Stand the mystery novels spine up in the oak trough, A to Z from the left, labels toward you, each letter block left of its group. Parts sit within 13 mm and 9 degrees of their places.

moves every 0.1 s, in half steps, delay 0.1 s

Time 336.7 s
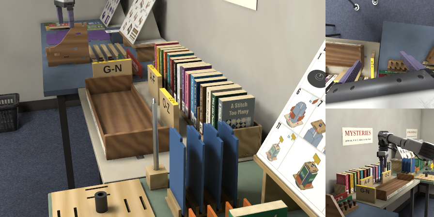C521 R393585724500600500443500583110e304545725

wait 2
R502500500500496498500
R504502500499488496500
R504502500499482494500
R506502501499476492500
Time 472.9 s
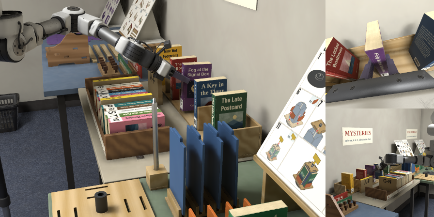C521 R519619640579557524528501404033e408565686

R465414490490500531500e484412486
R463430489490500533500e486426484
R461440487490500533500e494454487
R461442489492500533500e505490495
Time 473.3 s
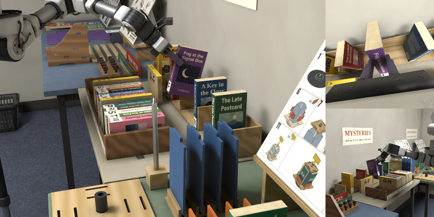C521 R511603638562576519528501404033e405549684

R459446489490500535500e509494493
R459448489490500535500e509484489
R454452496490500535500e505480489
R451458506490500535500e499482494
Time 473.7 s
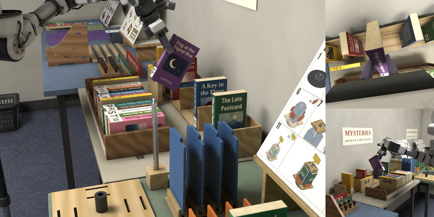C521 R502592635540591512528500404033e407547682

R445470521488500535500e492492501
R439482535486500535500e481500510
R433494552486502535500
R430502564486502535500
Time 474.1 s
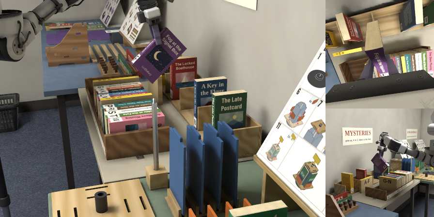C521 R490587640514599502527498404033e403546683

R427508570484502534500e461506519
R424510573483502536500
R424510575485502536500
R424514573486502535500e470508514
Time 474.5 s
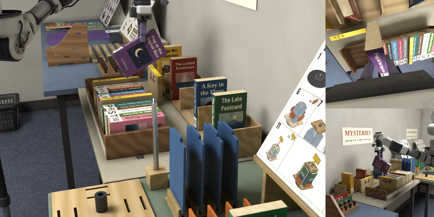C521 R474588655488599490526494404033e395549687

R427524570484504534500e467496510
R430538564484504534500e473496507
R448566542487504527500e485518510
R467592520490502519500e495520507
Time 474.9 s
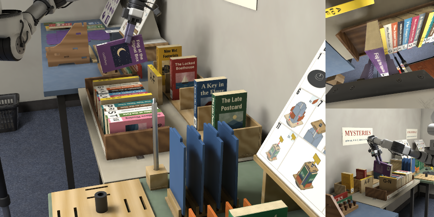C521 R459595669464591480526489404033e390550690

R482602502490502513500e503530508
R489598495493502509500e509540509
R493578493495502505500e511536507
R495552495495500505500e506518503
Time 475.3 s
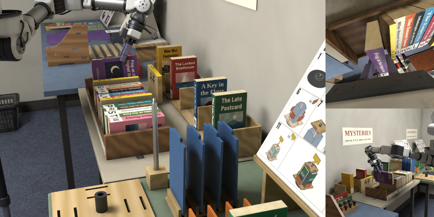C521 R455617669457587475525485404033e391557691

R498524498e506504499
hold
R500498500
hold
